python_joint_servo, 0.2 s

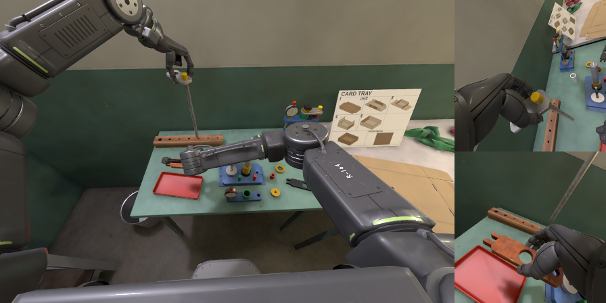R joints 78 5 -103 95 32 -71 120, 500 140 183, 7 36 -93, 99 -13 3, 34, tips 13 13 105, 20 61 106, 3 60 105, -8 36 47, -18 35 43. L joints 107 33 -87 72 103 -69 -5, 625 113 470, -1 0 -100, -70 72 0, 35, tips 13 -14 105, 21 -61 105, 5 -61 105, -8 -36 47, -18 -35 43. Torso joints 783. Base. Head -3 50. Camera 134 -3 688, 64 -3 -77, -5 -100 0
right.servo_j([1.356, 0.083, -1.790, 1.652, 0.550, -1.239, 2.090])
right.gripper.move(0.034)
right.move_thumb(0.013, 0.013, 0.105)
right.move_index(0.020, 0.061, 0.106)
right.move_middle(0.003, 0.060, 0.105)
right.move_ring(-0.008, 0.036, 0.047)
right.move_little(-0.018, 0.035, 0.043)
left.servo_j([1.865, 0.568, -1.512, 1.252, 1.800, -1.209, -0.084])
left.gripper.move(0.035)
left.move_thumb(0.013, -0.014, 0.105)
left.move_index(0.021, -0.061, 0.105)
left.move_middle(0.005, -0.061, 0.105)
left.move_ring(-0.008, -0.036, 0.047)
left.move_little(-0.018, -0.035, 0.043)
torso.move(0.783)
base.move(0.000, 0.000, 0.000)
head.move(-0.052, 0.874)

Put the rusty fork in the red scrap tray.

right.servo_j([1.207, -0.062, -1.808, 1.436, 0.431, -1.206, 2.104])
right.gripper.move(0.019)
right.move_thumb(0.018, 0.056, 0.086)
right.move_index(0.017, 0.037, 0.098)
right.move_middle(0.004, 0.039, 0.095)
right.move_ring(-0.008, 0.037, 0.047)
left.servo_j([1.868, 0.569, -1.511, 1.253, 1.801, -1.211, -0.082])
left.gripper.move(0.020)
left.move_thumb(0.016, -0.052, 0.090)
left.move_index(0.018, -0.042, 0.099)
left.move_middle(0.004, -0.043, 0.098)
head.move(-0.051, 0.874)
